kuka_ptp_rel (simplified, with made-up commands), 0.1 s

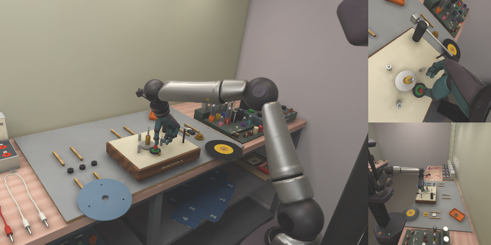R joints 13 42 42 68 130 -89 -67, 621 29 116, -2 21 -98, 9 -97 -21, 33, tips 15 23 124, 23 70 125, 7 71 125, -10 40 64, -22 39 58. Torso joints 592. Base. Camera -115 644 637, 65 -64 -41, -66 -74 11

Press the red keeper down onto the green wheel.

PTP_REL {A1 -0.01, A2 0.22, A3 -0.07, A4 0.26, A5 -0.11, A6 0.35, A7 0.25}
SET_little({little_x 0.6, little_y -0.6, little_z 1.1})
